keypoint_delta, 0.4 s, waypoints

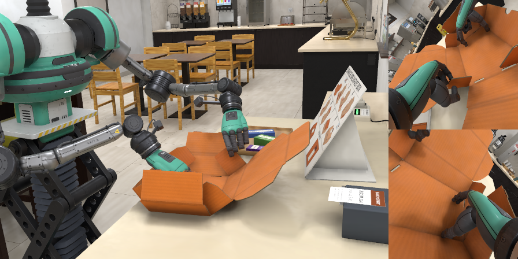R -68 479 1000, 3 100 0, 91 -2 -41, 87, tips 15 -5 124, 24 97 126, 6 98 125, -10 40 66, -21 39 60. L 92 431 1153, 11 98 -14, 12 12 98, 7, tips 18 -31 106, 18 -63 108, 6 -44 74, -10 -40 66, -22 -39 59. Base. Camera 495, -2 28 96, 100 5 0

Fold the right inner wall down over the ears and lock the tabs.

R499513498509499494483502507t496507501i501500500m501499502r500500499l500500500 L501500499498500494500502509t500496500i501508500m499500500r500500500l501500499 B500500500
